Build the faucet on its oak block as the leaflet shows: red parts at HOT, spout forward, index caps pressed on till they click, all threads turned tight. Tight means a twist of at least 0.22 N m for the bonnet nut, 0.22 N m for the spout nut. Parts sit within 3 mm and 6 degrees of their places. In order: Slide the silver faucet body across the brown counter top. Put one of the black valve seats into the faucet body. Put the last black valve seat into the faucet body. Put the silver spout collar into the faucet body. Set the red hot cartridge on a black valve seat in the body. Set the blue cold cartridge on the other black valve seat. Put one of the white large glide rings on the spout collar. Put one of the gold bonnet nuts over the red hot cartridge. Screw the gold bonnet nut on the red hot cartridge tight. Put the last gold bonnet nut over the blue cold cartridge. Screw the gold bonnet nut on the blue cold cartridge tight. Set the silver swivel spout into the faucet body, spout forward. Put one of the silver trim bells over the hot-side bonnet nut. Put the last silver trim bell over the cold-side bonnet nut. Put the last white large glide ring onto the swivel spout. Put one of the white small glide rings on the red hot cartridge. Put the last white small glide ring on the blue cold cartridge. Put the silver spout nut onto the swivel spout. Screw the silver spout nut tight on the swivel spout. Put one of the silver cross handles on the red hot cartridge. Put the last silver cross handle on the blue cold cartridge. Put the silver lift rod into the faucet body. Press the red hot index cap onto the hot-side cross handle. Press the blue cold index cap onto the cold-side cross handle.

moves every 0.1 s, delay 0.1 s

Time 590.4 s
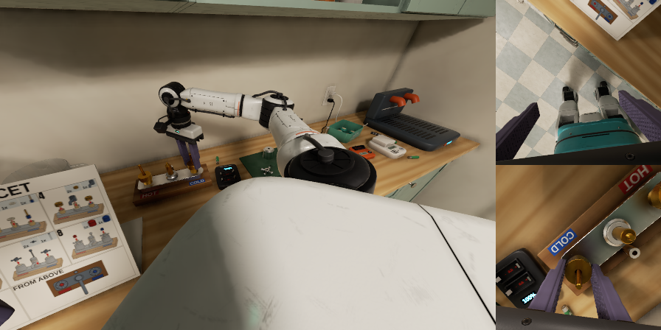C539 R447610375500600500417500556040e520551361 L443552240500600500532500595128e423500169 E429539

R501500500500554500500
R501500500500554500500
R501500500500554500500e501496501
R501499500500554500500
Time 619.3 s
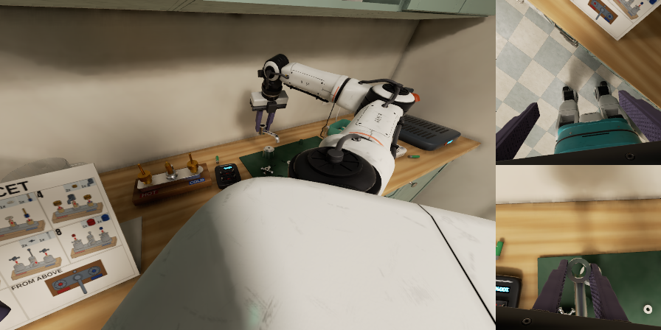C539 R514591415491594534597500524035e575540342 L443551240500600500532500595128e423500169 E429539

R448494475
R448495474498500499500
R448495474
R449495474499500500500
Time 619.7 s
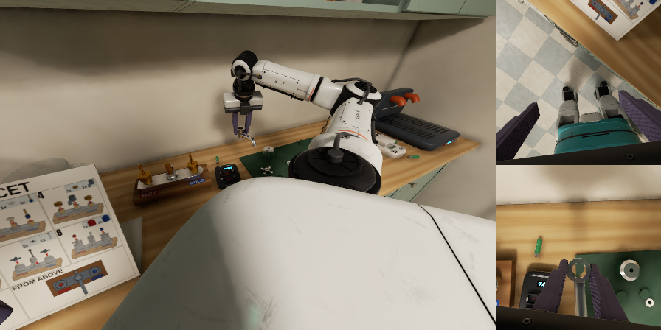C539 R491589403492594533597500523035e563541351 L443552240500600500532500595128e423500169 E429539

R449496473499500500500
R449498472498500500500
R449499472
R449501471499500500500
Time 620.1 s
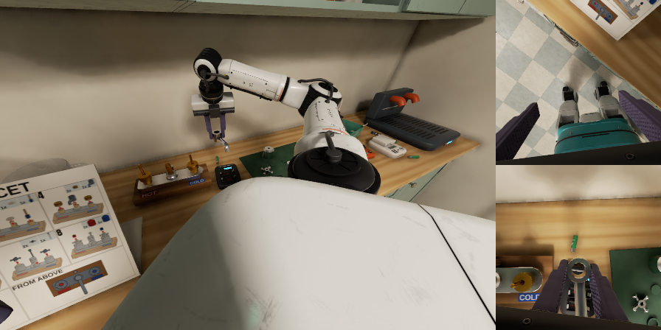C539 R465588390493595531597500523035e539544360 L443552240500600500532500595128e423500169 E429539

R450502471499500500500
R450503470
R451503470499500500500e449502498
R455504471499500499500e453500495
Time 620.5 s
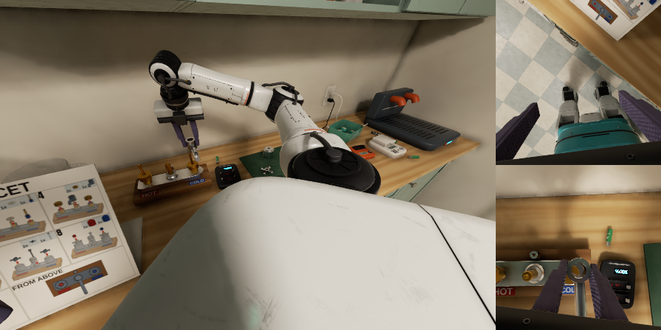C539 R443589377493595529597500523035e516546361 L443552240500600500532500595128e423500169 E429539

R460506475
R472510483
R485512490
R495508496
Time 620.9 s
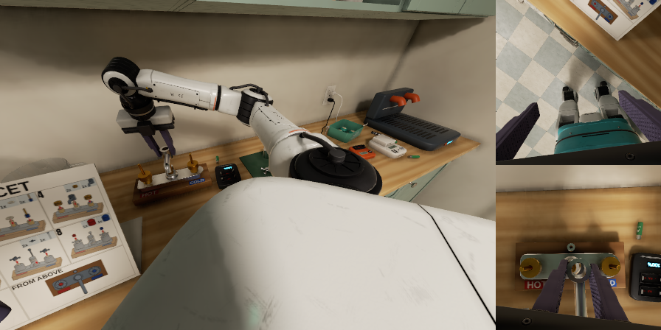C539 R429591368495596529597499523035e504547358 L443551240500600500532500595128e423500169 E429539

R499503499
R501500500499500500500
hold
R500500500
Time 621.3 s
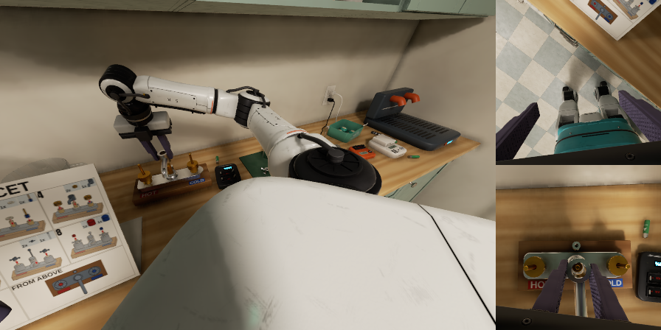C539 R427594367494596529597499523035e503548358 L443551240500600500532500595128e423500169 E429539

R500506500
R500511500500501500500
R500513501
R500511500
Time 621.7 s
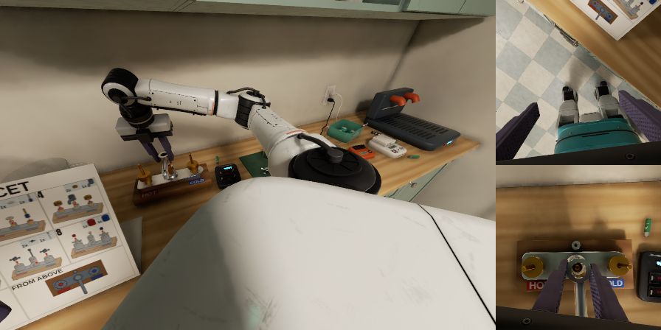C539 R427596367494596529598499522035e504548358 L443551240500600500532500595128e423500169 E429539

R500506500
hold
hold
hold
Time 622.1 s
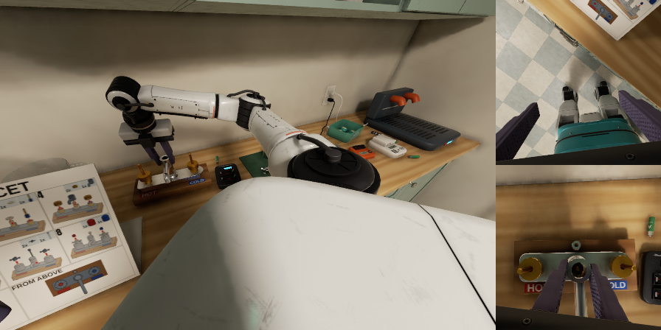C539 R427599367494596529598500522035e504550358 L443551240500600500532500595128e423500169 E429539

R500510499
R500520499
R501521500
R501514500
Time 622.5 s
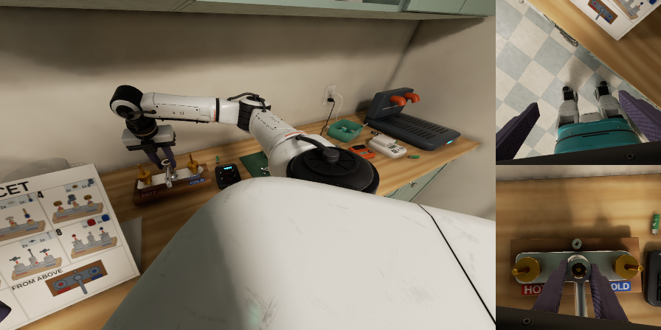C539 R427605367494596529598499522035e505551358 L443551240500600500532500595128e423500169 E429539

R500507500
hold
hold
hold
R500500500500500500511
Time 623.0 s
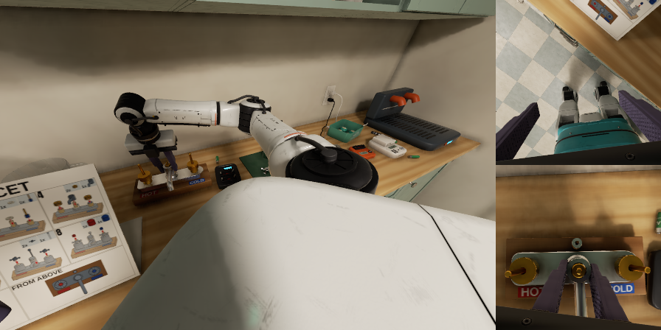C539 R427608367494596529598500522035e505552358 L443551240500600500532500595128e423500169 E429539

hold
hold
hold
hold
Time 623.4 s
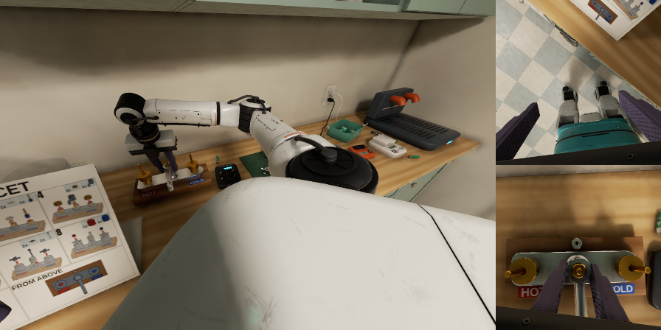C539 R427608367494596529598500522045e505552358 L443551240500600500532500595128e423500169 E429539

hold
R500493500
R500482500
R501471500
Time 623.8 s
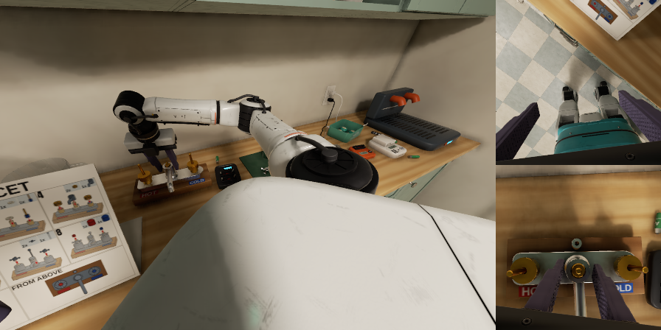C539 R427606367494596529598499522046e505552358 L443551240500600500532500595128e423500169 E429539

R503463501
R511464505499500499500
R524471512498500499500
R537482519497500499523
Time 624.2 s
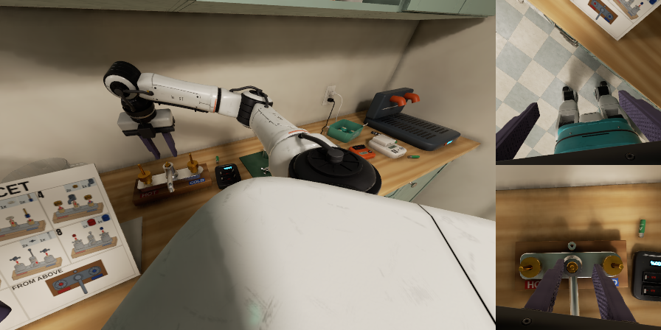C539 R431591369494596528598499522046e505548359 L443551240500600500532500595128e423500169 E429539

R546495523496500499500
R550505525495500499500
R551510525495500498500
R551512525496500498500
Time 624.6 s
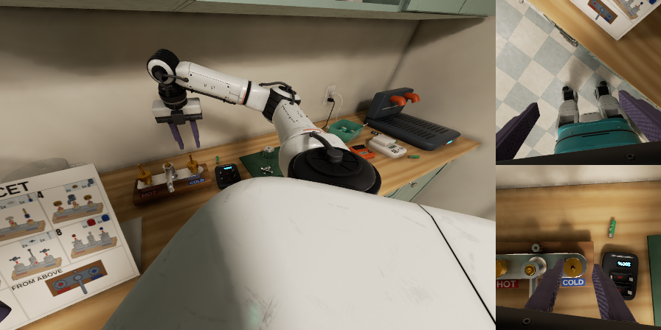C539 R454590380496598521598499522067e528546361 L443551240500600500532500595128e423500169 E429539

R551513525496499499500
R551513525495500499500
R551513525495500499500
R550513525496500499500
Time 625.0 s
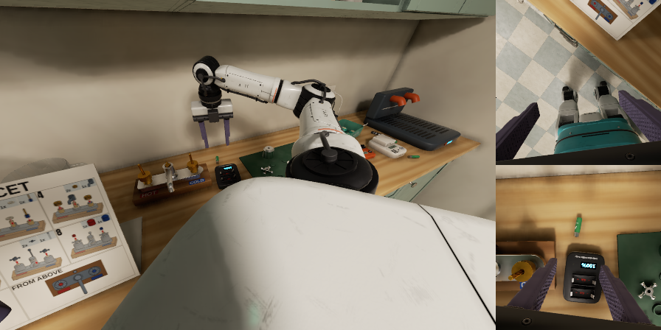C539 R476596391497599514597500523069e548543358 L443551240500600500532500595128e423500169 E429539

R551513525496500499500
R551513525496500498500e525496490
R551513525496500498500e521498490
R550513525496500499500e516498492
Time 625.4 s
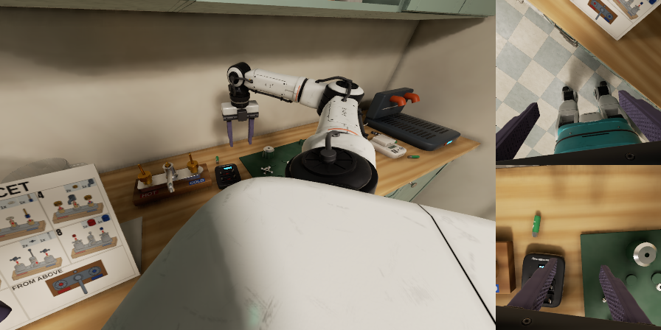C539 R499602402499600507597500523069e560541353 L443552240500600500532500595128e423500169 E429539

R551513525496500499500
R548513524496500499500
R545513522497500499500
R535513517498500499500
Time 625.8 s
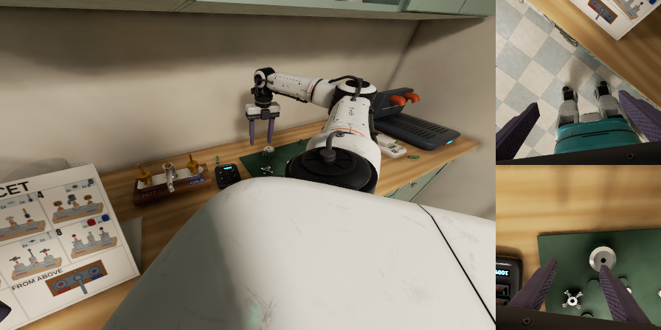C539 R518607412499600501597500523069e563540351 L443551240500600500532500595128e423500169 E429539

R521515510499500499500
R509512505
R503506502
hold
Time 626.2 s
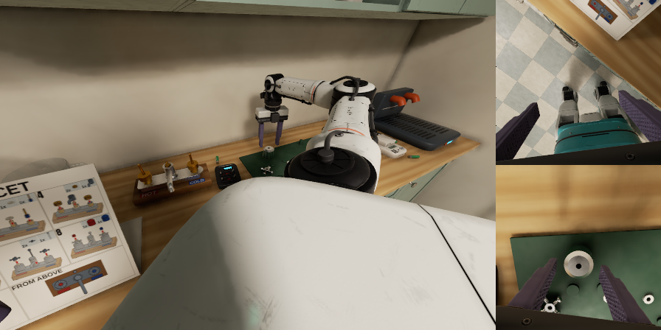C539 R526612416500600500597500523069e563540351 L443551240500600500532500595128e423500169 E429539

hold
hold
R500507499
R500515498500499500500
R500519499
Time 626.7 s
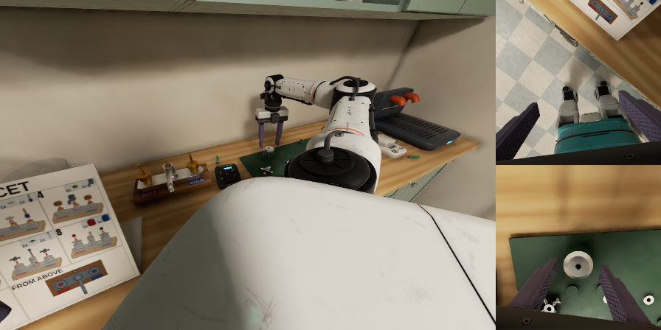C539 R526615416500600500597500523069e563540351 L443551240500600500532500595128e423500169 E429539

R500519500
R500516500
R500512500
R500507500
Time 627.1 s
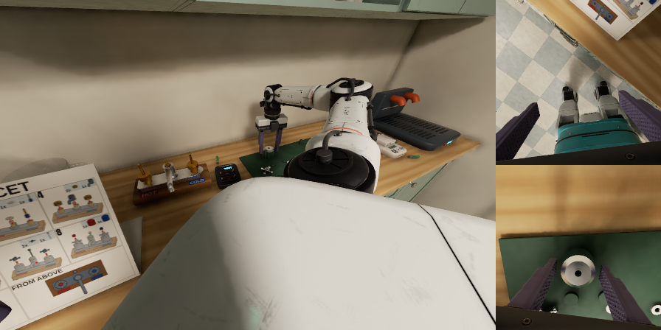C539 R526622415500600500597500524069e562540351 L443551240500600500532500595128e423500169 E429539

hold
hold
R500499500500500500460
R500499500500500500460
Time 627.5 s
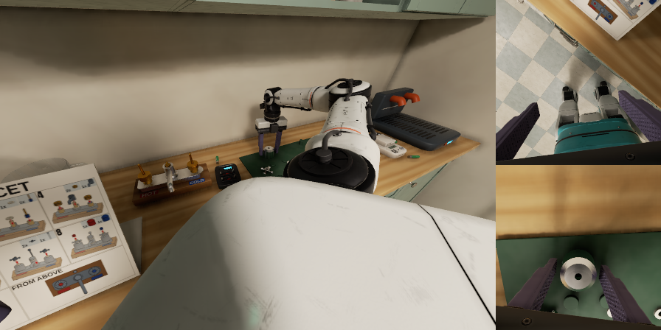C539 R526623415500600500597500524069e562540351 L443551240500600500532500595128e423500169 E429539

R500500500500500500460
hold
R500500500500500500460
R500500500500500500490
R500500500500500500490
R500500500500500500490
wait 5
R494491499
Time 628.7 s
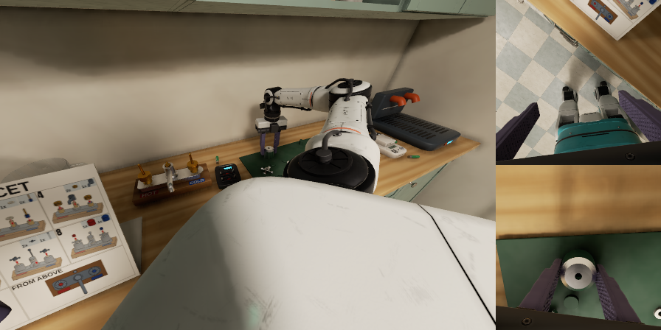C539 R526623415500600500597500524053e562540351 L443551240500600500532500595128e423500169 E429539

R485482497
R468480494
R452483491
R445486489500501499500
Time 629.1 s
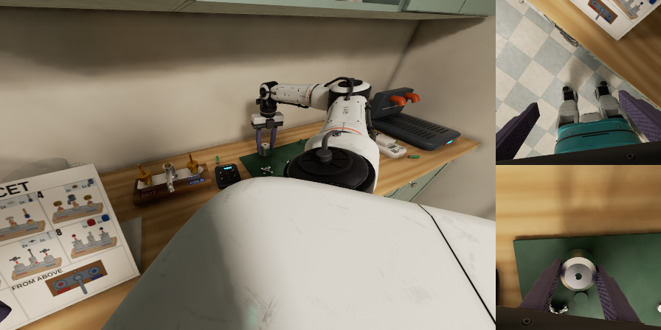C539 R516616414500600500597500524053e558541354 L443551240500600500532500595128e423500169 E429539

R443487488
R442486488
R442485488
R443485486
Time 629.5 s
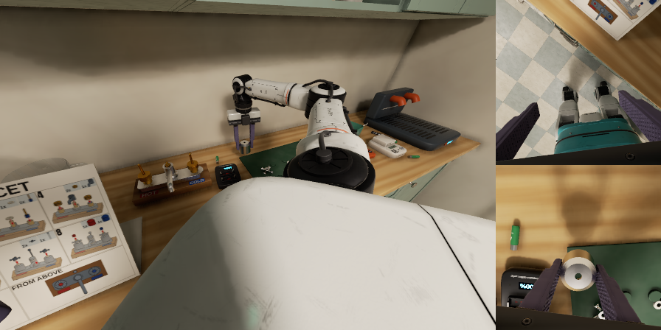C539 R494611409501600500597499523053e548544358 L443551240500600500532500595128e423500169 E429539

R444486484e463503508
R445486481e463500506
R445485478500501501500
R447485476
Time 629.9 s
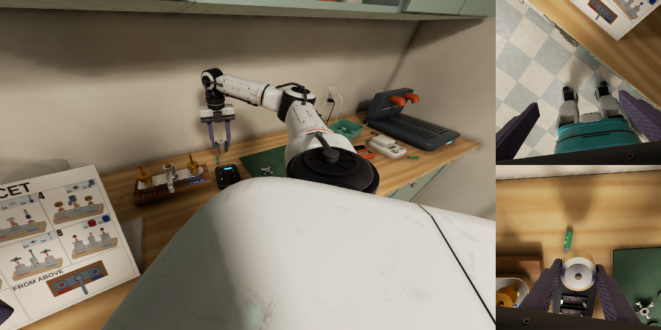C539 R469605402501600500597499523053e531546361 L443552240500600500532500595128e423500169 E429539

R448485473
R449485470
R451485468
R453486465
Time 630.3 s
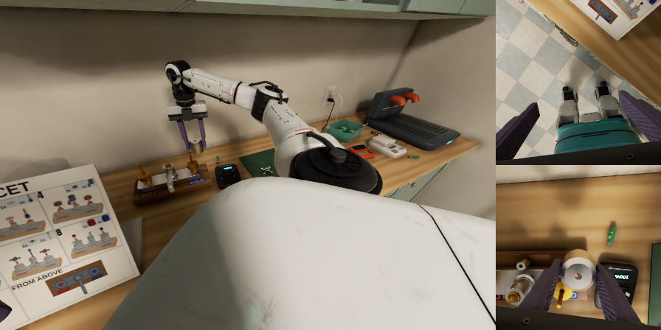C539 R446598390500600500597500522053e513545360 L443551240500600500532500595128e423500169 E429539

R453486463
R454485463
R455485463
R458487465500501500500
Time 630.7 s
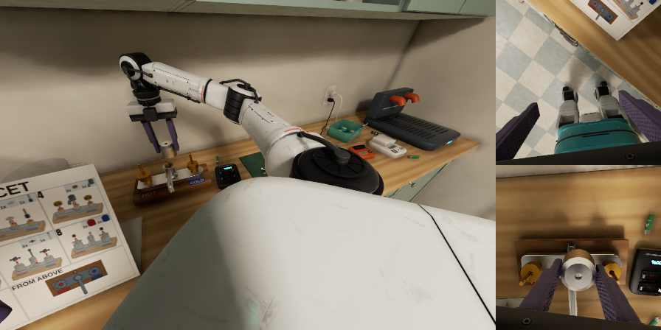C539 R425592374500600500597500522053e495543355 L443551240500600500532500595128e423500169 E429539

R462490468
R473499477
R484507487
R493507495500500501500
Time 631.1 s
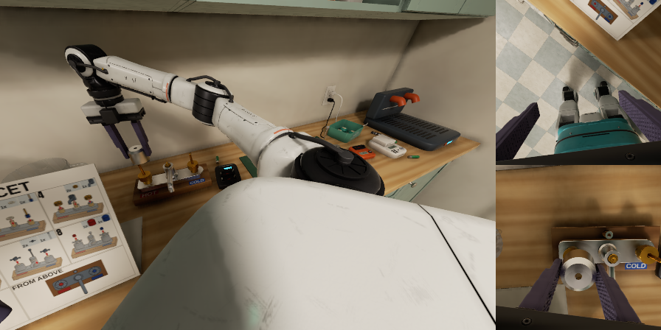C539 R408588360501600500598499521053e479540346 L443551240500600500532500595128e423500169 E429539

hold
hold
hold
R500506500
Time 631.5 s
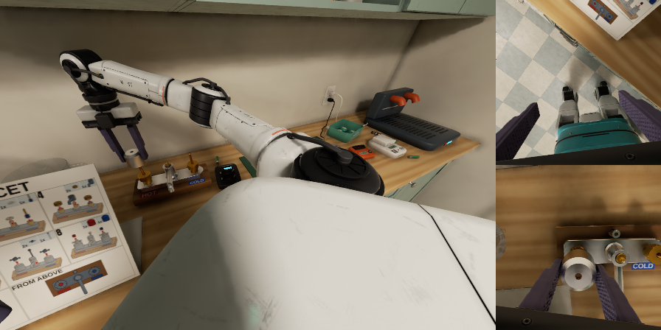C539 R407590359500600500598500521053e479541346 L443551240500600500532500595128e423500169 E429539

R500514500
R500519500
R500520500
R500518500
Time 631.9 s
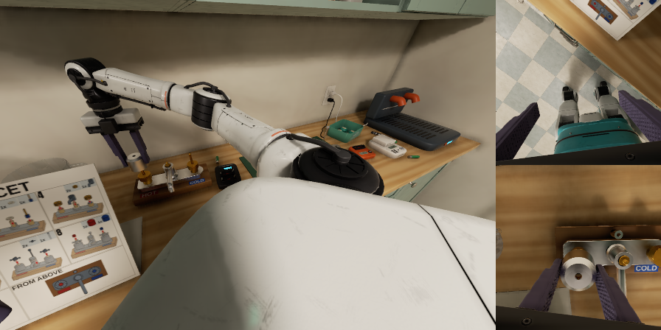C539 R407595359500600500598500521053e479543346 L443551240500600500532500595128e423500169 E429539

R500515500
R500512500
R500509500
R500505500
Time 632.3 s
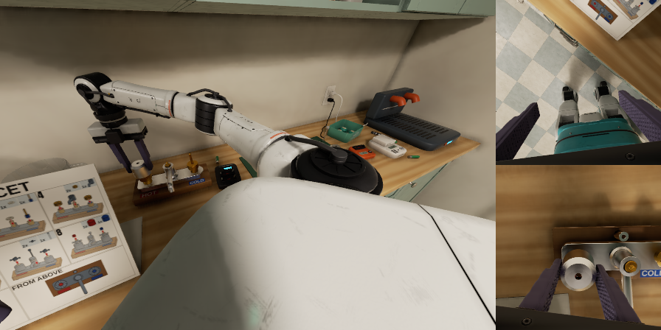C539 R407602359500600500598500521053e480547347 L443551240500600500532500595128e423500169 E429539

hold
hold
hold
R500511500
R500522500
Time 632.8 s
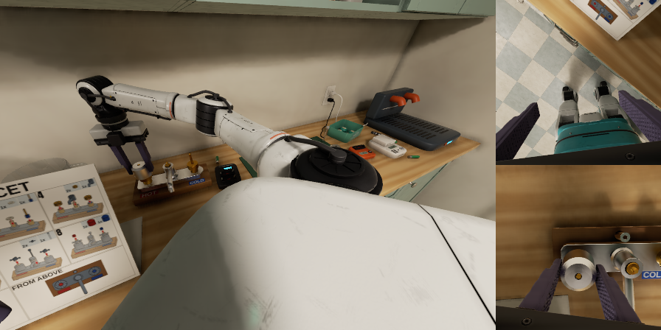C539 R407604359500600500598500521053e480548347 L443551240500600500532500595128e423500169 E429539

R500522500
R500515500
R500507500
hold
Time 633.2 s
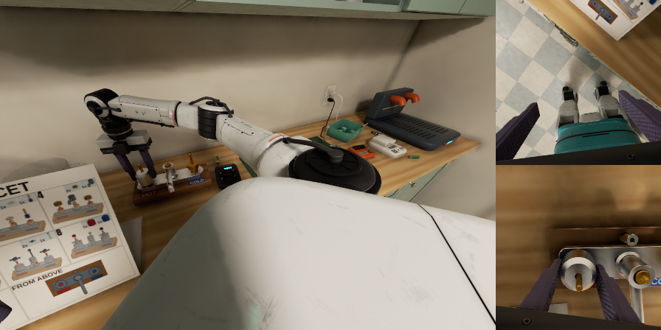C539 R407612359500600500598500521053e481551347 L443551240500600500532500595128e423500169 E429539

R500500500
hold
R500500500500500500511
hold
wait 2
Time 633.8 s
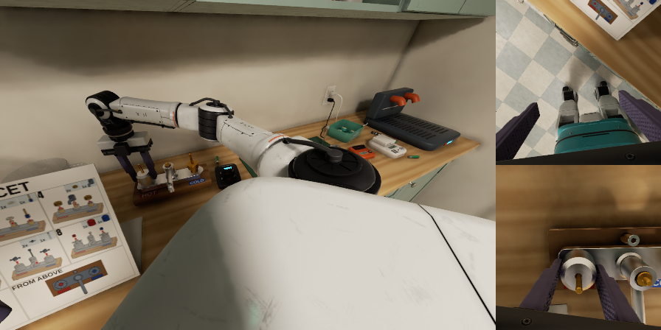C539 R407612359500600500598500521061e481551347 L443551240500600500532500595128e423500169 E429539

R500498500
R500488500
R500476500
R500467500
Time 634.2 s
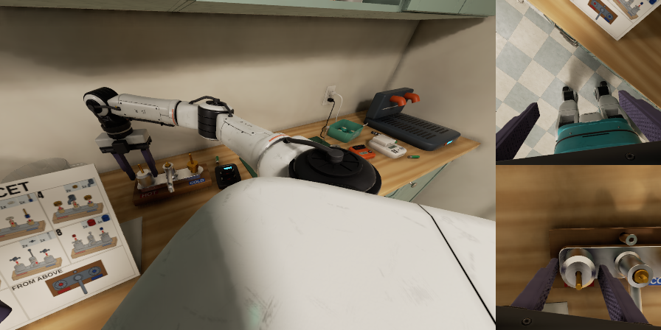C539 R407609359500600500598500521064e481550347 L443551240500600500532500595128e423500169 E429539

R501462500
R505459501
R511460503500500500505
R526468507501501500500
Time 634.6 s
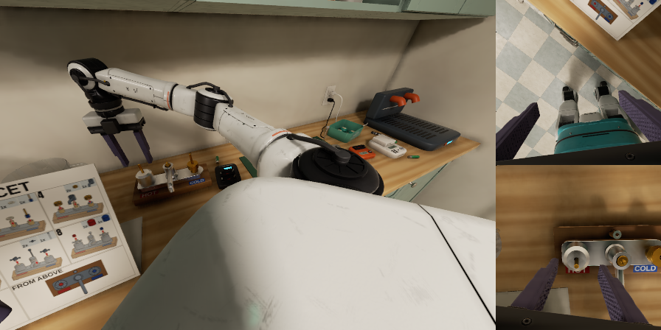C539 R410590360500600500598500522064e481541348 L443551240500600500532500595128e423500169 E429539

R540478512502501500500e536493521
R550489515502501500500e550492524
R556498516502501500500
R558504515501501499500
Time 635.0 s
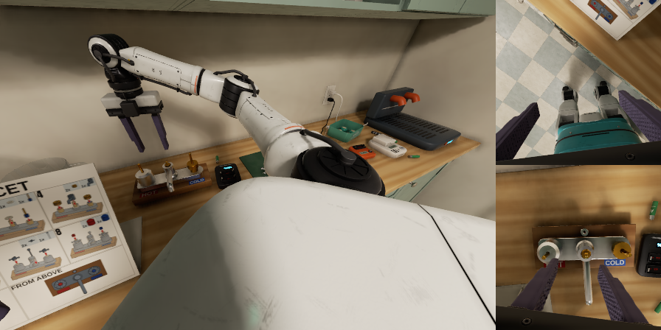C539 R427583365499600504598500520064e495539355 L443551240500600500532500595128e423500169 E429539

R558507515501502499500
R558507516502502499500
R558508516502501499500
R558508516502501499500
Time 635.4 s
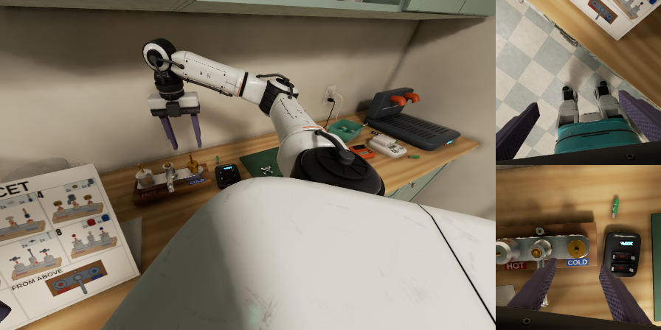C539 R455586373499600508598500518069e527542361 L443551240500600500532500595128e423500169 E429539

R558508516
R557507516501501500500
R557507516502502500500
R558507516502502500500
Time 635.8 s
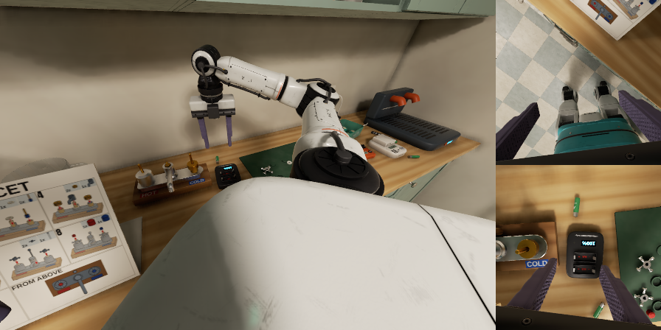C539 R477589379499599510599500516069e546543358 L443551240500600500532500595128e423500169 E429539

R557507516502501500500
R557507516502501499500
R557507517502501499500e540502474
R556508517503501500500e537505472
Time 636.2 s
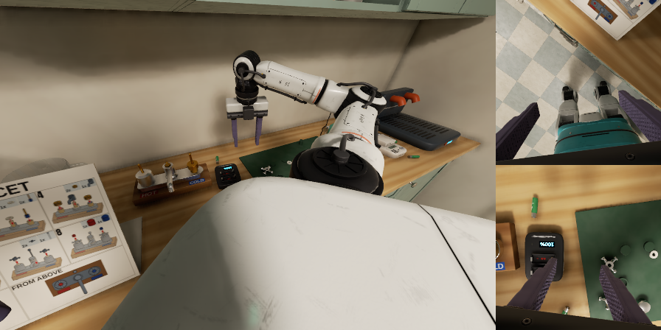C539 R503592386499599514599499514069e568543348 L443551240500600500532500595128e423500169 E429539

R556508517503501500500e534504471
R557508516502502500500e530502471
R557508517502502500500e525505471
R556508518503501500500
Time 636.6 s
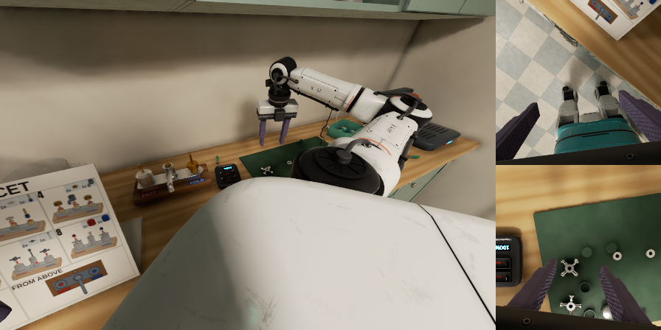C539 R528596393499599517599499512069e583545335 L443551240500600500532500595128e423500169 E429539

R556509517503501500500
R556509517503502500500e514503479
R556509518e510507483
R556509518503501500500e507506488
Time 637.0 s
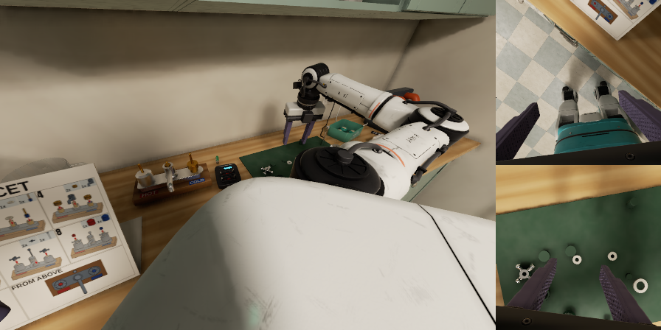C539 R553599401498598521599500511069e591546324 L443551240500600500532500595128e423500169 E429539

R556510518503501500500e506504489
R556510518503502499500e503505494
R555510519503502500500
R555511519503501500500
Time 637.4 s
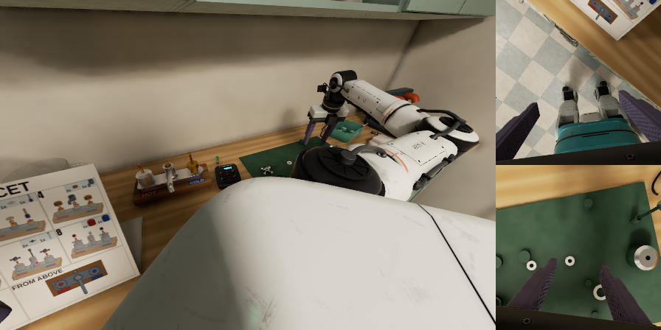C539 R578604409498597524600500509069e593549320 L443551240500600500532500595128e423500169 E429539

R554510519503501500500
R551509518503501499500
R546509516503501499500
R533510512
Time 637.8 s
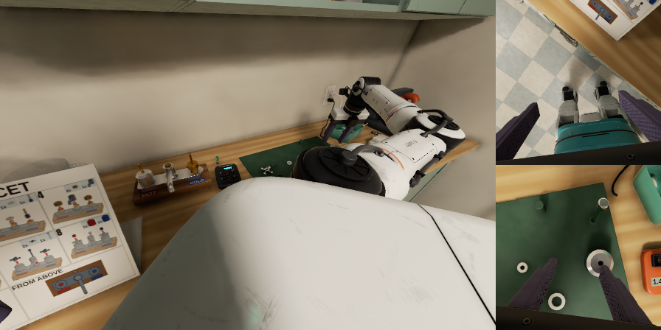C539 R601609416498596527600500508069e591550323 L443551240500600500532500595128e423500169 E429539

R519509508502501499500
R508505505
hold
hold
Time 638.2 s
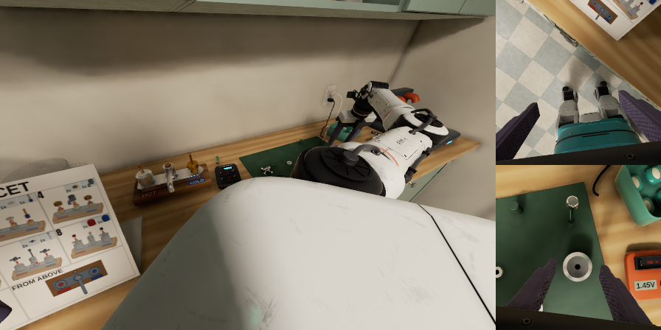C539 R609612419498596529600500507069e588551328 L443551240500600500532500595128e423500169 E429539

hold
R500507501
R500515501e498510502
R499519501500500501500e497513502
